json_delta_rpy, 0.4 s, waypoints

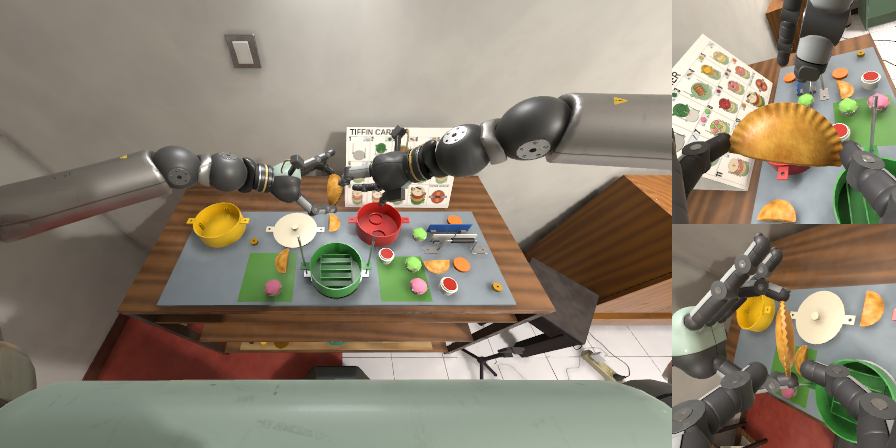R 518 -37 346, 38 67 -63, 28 -74 -61, 25, tips 0 -22 145, 23 101 131, 0 20 146, -23 101 131. L 545 15 304, 25 -87 -43, -92 -6 -39, 81, tips 0 51 145, 23 -91 139, 0 -47 147, -23 -91 139. Base. Head 0 52. Camera 130 0 699, 61 0 -79, 0 -100 0

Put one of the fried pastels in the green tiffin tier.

{"right": {"position": {"x": 16.8, "y": 18.1, "z": -22.4}, "rotation": {"roll": 2.9, "pitch": 0.9, "yaw": 1.8}, "grip": 0.20, "thumb": {"thumb_x": 0.0, "thumb_y": 0.4, "thumb_z": -0.8}, "index": {"index_x": 0.0, "index_y": 2.5, "index_z": -2.5}, "middle": {"middle_x": 0.0, "middle_y": 0.4, "middle_z": 0.1}, "ring": {"ring_x": 0.0, "ring_y": 2.5, "ring_z": -2.5}}, "left": {"position": {"x": -0.1, "y": 0.5, "z": -0.1}, "rotation": {"roll": 0.1, "pitch": -0.2, "yaw": -0.1}, "grip": 0.53, "thumb": {"thumb_x": 0.0, "thumb_y": -4.2, "thumb_z": 0.2}, "index": {"index_x": 0.0, "index_y": -2.8, "index_z": -2.4}, "middle": {"middle_x": 0.0, "middle_y": 6.6, "middle_z": 0.0}, "ring": {"ring_x": 0.0, "ring_y": -3.2, "ring_z": -2.3}}, "head": {"pan": 0.1, "tilt": 0.0}}
